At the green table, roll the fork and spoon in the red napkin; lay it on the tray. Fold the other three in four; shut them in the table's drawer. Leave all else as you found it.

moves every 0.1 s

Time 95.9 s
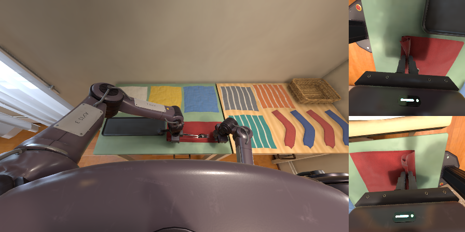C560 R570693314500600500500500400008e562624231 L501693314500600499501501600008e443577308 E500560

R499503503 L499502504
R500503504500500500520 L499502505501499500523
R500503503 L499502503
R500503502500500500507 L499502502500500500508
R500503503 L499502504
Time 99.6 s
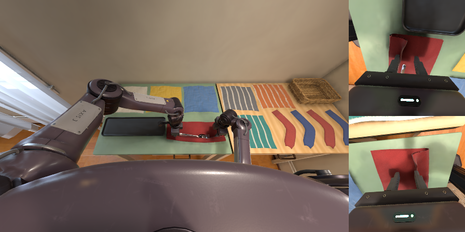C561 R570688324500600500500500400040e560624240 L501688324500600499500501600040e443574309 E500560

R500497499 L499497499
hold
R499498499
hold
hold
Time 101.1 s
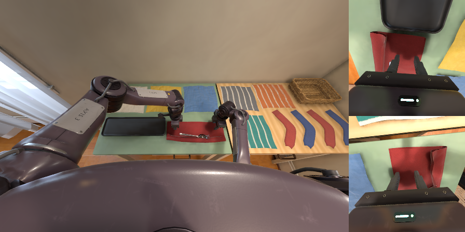C561 R570686336500600500499500400040e561623251 L501686337500600499500501600040e447571309 E500560

R499502517 L500503517
R499502515 L500503515
R499502511 L500502510
R499501507 L499501507
hold
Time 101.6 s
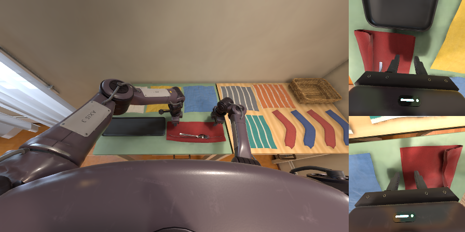C561 R570688343500600500499500400040e565620257 L501688343500600499500501600040e452573308 E500560

hold
hold
hold
R494499497500500501500 L502499497
R488499495499500502500 L506500495500500499500
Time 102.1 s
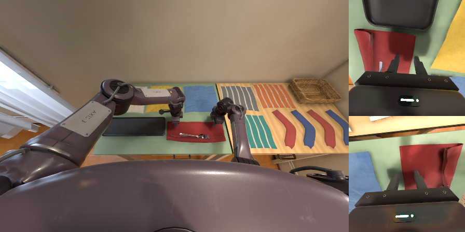C561 R568688342499600500500500400040e564621257 L502688343500600499500501600040e453573308 E500560

R482499491499500503500 L511500491499500497500
R476500489499500504500 L516500488498500495500
R471500487498500505500 L519500486498500495500
R470500486498500505500 L520500485498500495500
R471500486498500505500 L520500486498500495500
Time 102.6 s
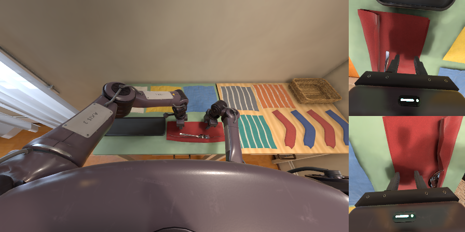C561 R554688336490599497500497400040e556622254 L512688336509600496500504600040e454575307 E500560

R475500487498500504500 L519500488499500495500
R481501489499499503500 L515501490499500496500
R487501493500499502500 L510501492
R493503496 L506502496500500499500
R497504497 L503504498
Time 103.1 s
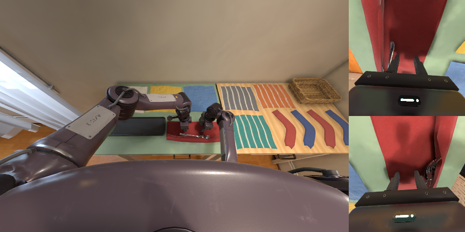C561 R547690332486599495501495400040e551623251 L519690333514599495501505600040e456578306 E500560

R499505498 L502505498
R499506498 L502505498
R500504499 L500505498
R500503498500500500504 L499503498500500500506
L499501497
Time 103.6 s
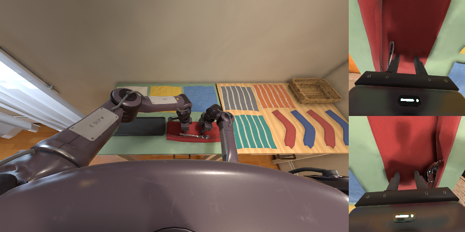C560 R547692332486599496501496400040e553623251 L520692333514599495501505600040e458580305 E500560

R500502497499501500508 L499501496500500500511
R500502496 L499501495
R500502495499500500512 L498502496500500500507
R499502496 L498502496
R499502496499500500504 L498501496499500500506
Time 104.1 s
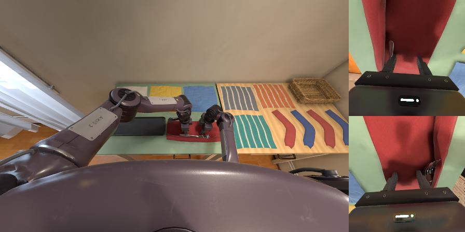C560 R547692332486599495500496400056e553623250 L520692331514599495501505600062e457580305 E500560

R499502495 L499501495
R499502495499500500504 L499502495499500500505
R500502495 L498502494
R500502495499500500504 L498502494499500500506
R500502495 L499502494
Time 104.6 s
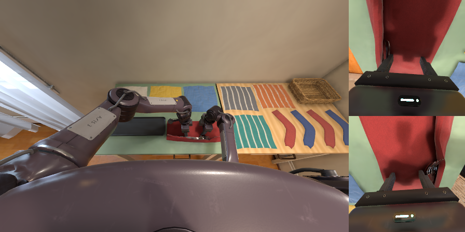C560 R547692330486599496500496400065e552623249 L520692330514599496501504600074e456580305 E500560

R499502496 L499502495e503499500
R499502496
hold
hold
hold
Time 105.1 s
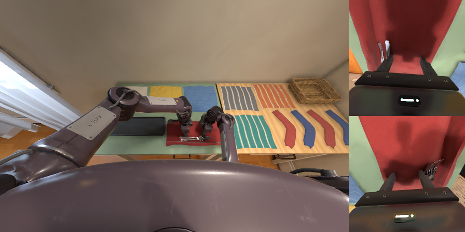C560 R547692330486599496500496400065e552623248 L520692329514599496501504600074e456579306 E500560

hold
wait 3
R499500497499500500497 L498500497
R499499497 L496499498
R499496498500500499494 L495496500500500501500
R499492499501500499491 L493493501501499501500
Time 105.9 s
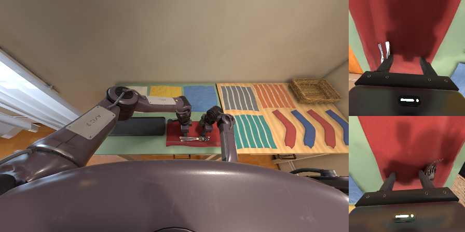C561 R547691329487599496500496400065e551623247 L519691329513599496501504600074e455578306 E500560

R499490500502500499500 L493490501501499501500
R499489500502500498496 L491489501502499502500
R498490500502500498500 L491489501502499502500
R498490500502500498500 L490490501501498502500
R499492500 L490490501501498502500
